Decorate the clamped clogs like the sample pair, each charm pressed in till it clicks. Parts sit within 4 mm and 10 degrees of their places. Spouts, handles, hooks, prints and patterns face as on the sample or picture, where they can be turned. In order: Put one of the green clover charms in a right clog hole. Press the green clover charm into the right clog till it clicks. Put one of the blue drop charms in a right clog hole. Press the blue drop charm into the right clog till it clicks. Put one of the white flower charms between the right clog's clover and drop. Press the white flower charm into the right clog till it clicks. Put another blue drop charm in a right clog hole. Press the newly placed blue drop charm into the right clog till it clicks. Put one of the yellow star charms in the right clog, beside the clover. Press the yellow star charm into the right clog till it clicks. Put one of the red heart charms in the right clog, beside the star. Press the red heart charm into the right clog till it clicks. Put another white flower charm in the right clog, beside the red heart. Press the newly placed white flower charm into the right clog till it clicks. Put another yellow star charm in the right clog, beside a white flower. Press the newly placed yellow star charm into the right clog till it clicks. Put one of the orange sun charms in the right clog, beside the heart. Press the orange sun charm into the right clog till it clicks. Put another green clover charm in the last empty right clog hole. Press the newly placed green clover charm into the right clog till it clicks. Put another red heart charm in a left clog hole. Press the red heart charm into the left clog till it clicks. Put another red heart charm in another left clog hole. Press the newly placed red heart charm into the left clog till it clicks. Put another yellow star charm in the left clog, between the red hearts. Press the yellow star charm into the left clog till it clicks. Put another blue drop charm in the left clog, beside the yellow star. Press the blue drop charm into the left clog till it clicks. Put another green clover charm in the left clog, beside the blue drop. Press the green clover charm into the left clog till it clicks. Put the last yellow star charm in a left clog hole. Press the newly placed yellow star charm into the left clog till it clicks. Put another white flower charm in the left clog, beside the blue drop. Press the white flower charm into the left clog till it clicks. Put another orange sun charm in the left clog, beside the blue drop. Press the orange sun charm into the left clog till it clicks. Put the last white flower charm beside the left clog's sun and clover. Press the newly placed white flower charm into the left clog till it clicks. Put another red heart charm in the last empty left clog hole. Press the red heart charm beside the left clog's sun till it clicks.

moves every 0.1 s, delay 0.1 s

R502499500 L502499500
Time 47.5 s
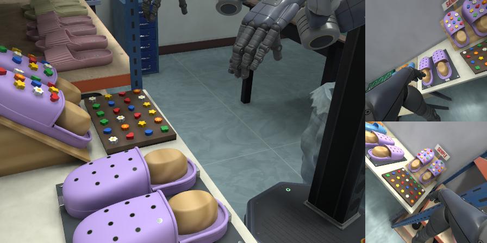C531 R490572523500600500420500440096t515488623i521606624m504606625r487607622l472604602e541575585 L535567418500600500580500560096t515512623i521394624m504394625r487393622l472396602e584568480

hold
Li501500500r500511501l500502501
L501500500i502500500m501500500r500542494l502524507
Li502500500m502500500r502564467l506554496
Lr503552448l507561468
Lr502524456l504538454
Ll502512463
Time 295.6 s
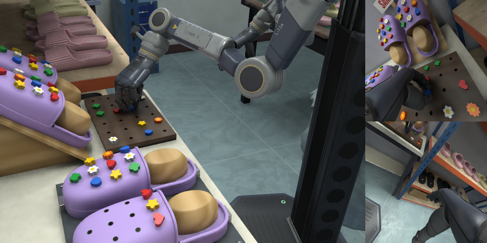C531 R549628561500600500400500491096t515488623i521606624m504606625r487607622l472604602e573574492 L465623478501600500576499565010t515466624i524442625m506440625r490460564l479461557e544587445

Lr500500497
L501498499l500500498
L501496499r500500497l500500498
L501492500
L500486500500501501500
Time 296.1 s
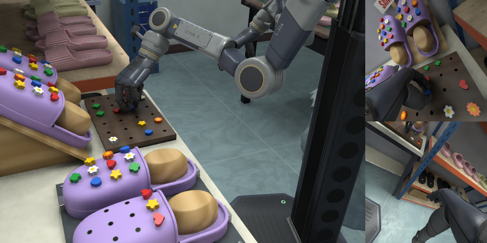C531 R549628561500600500400500491096t515488623i521606624m504606625r487607622l472604602e573574492 L465623478501600500576499565011t515467624i523442625m507440625r490460560l479460554e544587445

L501477496500507500500r499499499l500499499
L502470488500514499500
L504472472501517498500
L505478456501517498500r500499499
L506483448501517499500l500500499
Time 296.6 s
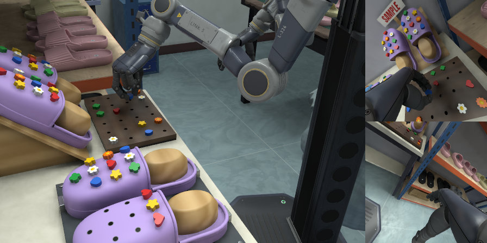C531 R549628561500600500400500491096t515488623i521606624m504606625r487607622l472604602e573574492 L465611472502600501586498551011t515466624i523442625m507440625r490459558l478459553e546588441

L507485447501517499500t500492498i500503499m499505498r500499499l500499499
L507487447501517498500t500491497i500504499r500499498
L506489447501517498500l500499499
L506490447501517499500r500499499
L506491447501517499500m500506498
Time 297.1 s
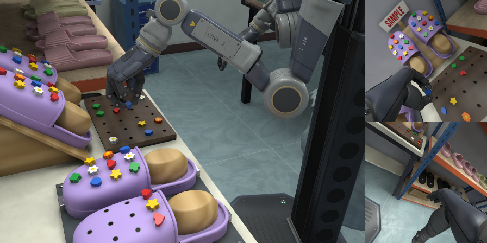C531 R550628561500600500400500491096t515488623i521606624m504606625r487607622l472604602e573574492 L468603443505600502598494521010t515466624i524442625m506440625r490458557l478458552e556591433

L506492446501517499500
L506492446501517499500
L507493447502517499500e488492476
L507494447502517499500
L507496446502517499500
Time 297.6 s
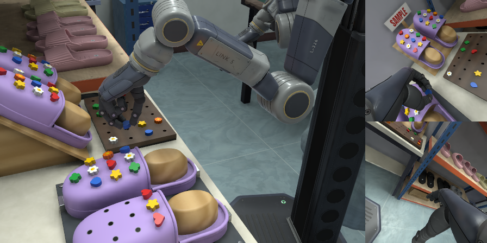C531 R549628561500600500400500491096t515488623i521606624m504606625r487607622l472604602e573574492 L471599413508600504599493489010t515466624i524443625m506440626r490457556l478458551e553589424

L506496446502517499500
L506497446502517499500
L507498447502518499500
L507499447502517499500
L507501448502517499500
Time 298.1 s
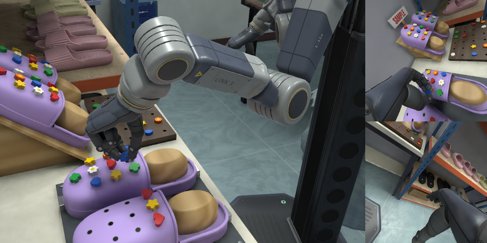C531 R549628561500600500400500491096t515488623i521606624m504606625r487607622l472604602e573574492 L474597383511599505590492457010t515466624i524443625m506440626r490457556l478458551e544580406

L506506454502517499500
L506511463502516500500
L506513480501512500500
L504512496501507500500
L502507503500503500500t499493498i499502499
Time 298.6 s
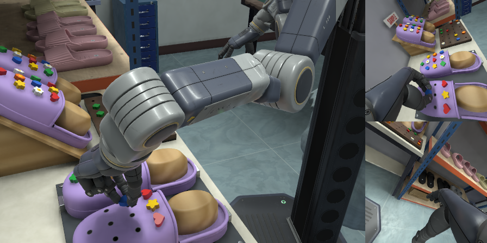C531 R549628561500600500400500491096t515488623i521606624m504606625r487607622l472604602e573574492 L478601360514599506574494433010t515466624i524443625m506440626r490457556l478458551e539564390

Lt499495499i499502500m500505498
hold
Lr500500501l501501501
hold
hold
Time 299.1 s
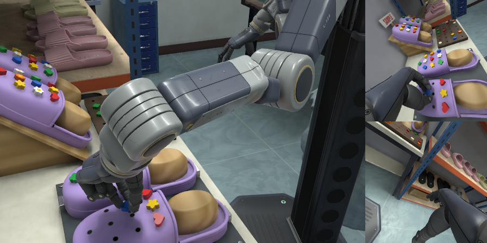C531 R550628561500600500400500491096t515488623i521606624m504606625r487607622l472604602e573574492 L478603361515599506572494431010t515467624i524443626m506441625r490457556l478458551e539564390

hold
L501499502
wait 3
L502502502500503500500i500501500m500504498
L503505502500505500500t499495499m500503498r500500501l500500501
L503506502t499496499i500500499r500501501
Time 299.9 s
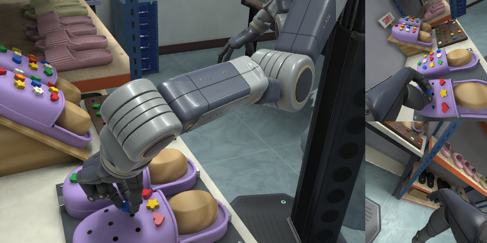C531 R550628561500600500400500491096t515488623i521606624m504606625r487607622l472604602e573574492 L478604361515599506571494429010t515467624i524443626m506441625r490457557l478459552e539564390

L502505501r500501502l500501502
L502504501m500503499
L501503501t500497499m500502499
L501502502t500499500m500501500r500500499l500499499
L501501502t500501500i500499500m500499500
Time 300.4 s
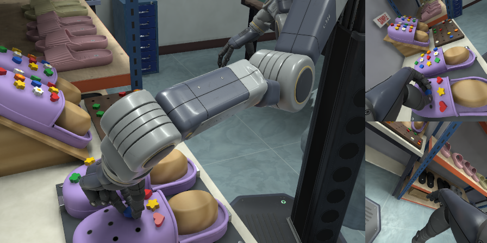C531 R550628561500600500400500491096t515488623i521606624m504606625r487607622l472604602e573574492 L479607361515599506569494428011t515467624i524442625m506440625r490459559l478460554e539564390

Lt500502500i500498500m500498500
L501498501t500503500i500496501m500496500
Lt500503500
Li500496500r500500501l500501501
Li500497500r500500503
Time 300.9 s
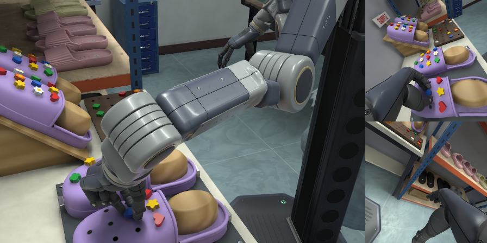C531 R549628561500600500400500491096t515488623i521606624m504606625r487607622l472604602e573574492 L479608361515599506569494428018t515470624i524439626m506437625r490459558l478459553e539564390

Lr500500504l501502503
L500498501501500501500r500500504l501501503
L499492501502500502500
L497486502503500503500t500503500i500496500m500496500r500500502l500500502
L492489508503499503500t500504500i500495500m500495500r500500502l500500502
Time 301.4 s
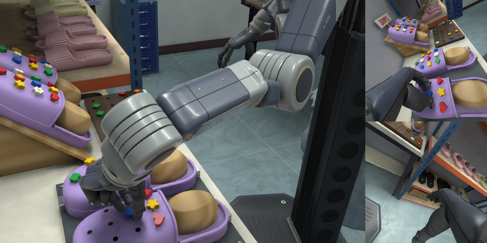C531 R549628561500600500400500491096t515488623i521606624m504606625r487607622l472604602e573574492 L478605361513599508569497427021t515471624i524436626m506436625r490459563l479461557e539563390

L488496512503499503500i500496500
L493504510502500502500r500501501l500500502
L500511505501500501500r500501501
L504519503l501500501
L505524502
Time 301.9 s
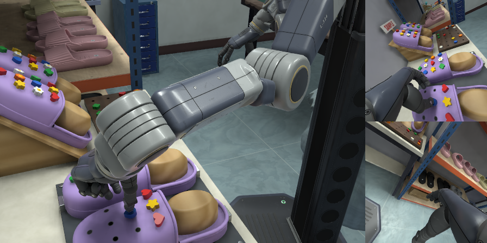C531 R549628561500600500400500491096t515488623i521606624m504606625r487607622l472604602e573574492 L474606365509599512569502428029t515475624i524431626m506431625r490459565l478461559e538564391

L505525503
L504524504
Lt500504502
L503524504t500505502
L503521504t499505503
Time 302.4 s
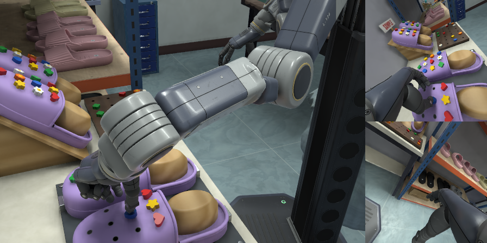C531 R550629561499600500400499491096t515488623i521606624m504606625r487607622l472604602e573574492 L475606364509599509569500428027t516473623i524431626m506431625r490460566l479461559e538564391

L501504503t498506503
L498486503503499500500t499503502i500502500m500502500
L495477506501492501500t501499500i500503500m500503500
L495475513498485501500t501497499i500501500m500501500
L495483527498482500500
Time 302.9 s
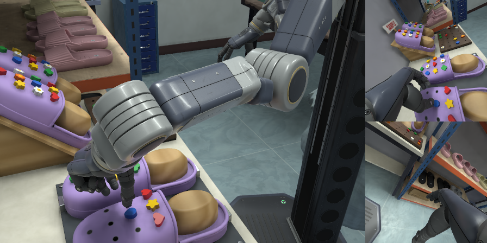C531 R549628560500600500400500491096t515488623i521606624m504606625r487607622l472604602e573574492 L473602366510599511573501431028t515476625i524433626m506432625r490460566l479461559e537565392

L492491538498482500500
L489497542498483499500
L488498542498482499500
L489499542498482499500
L490500543498482499500
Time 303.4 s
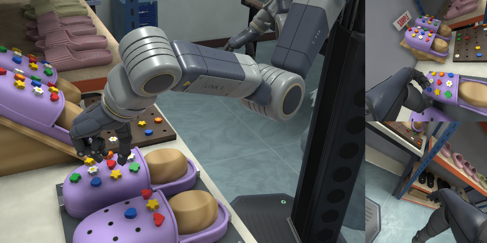C531 R549628561500600500400500491096t515488623i521606624m504606625r487607622l472604602e573574492 L468597384507599509592497460026t515474624i524432626m506432625r490460566l479461559e542579407

L490500543498482500500
L490500543497482500500
L490502542498482499500
L489503542498483499500
L489503542498482500500
